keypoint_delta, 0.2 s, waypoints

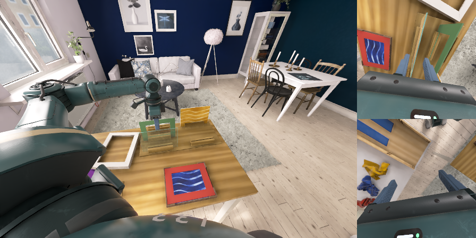R 503 217 -46, 0 100 0, -82 0 57, 110. L -107 386 453, 0 100 0, -19 0 98, 36. Base. Head 35 38. Camera 583, 0 61 79, 100 0 0

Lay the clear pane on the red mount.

L500504500500500500500500500 B500500500
